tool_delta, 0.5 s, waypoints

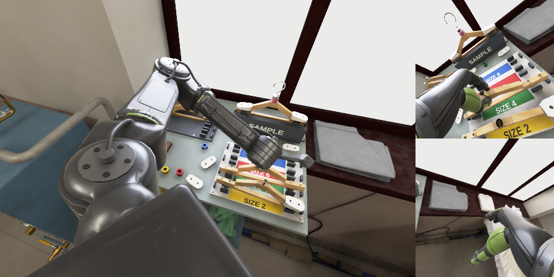R 516 242 154, 0 100 0, 81 0 59, 96, tips 15 -12 123, 21 106 124, 4 106 125, -13 107 122, -28 104 102. L 185 532 354, 6 100 -2, -28 0 -96, 10, tips 15 -33 124, 24 -57 126, 7 -58 125, -10 -43 56, -22 -42 51. Base. Head 54 48. Camera 641, 0 74 67, 100 0 0

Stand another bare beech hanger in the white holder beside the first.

R500500500 L504500520501493500490t502490497i499506498m500504498r500500500l501501501 B500500500
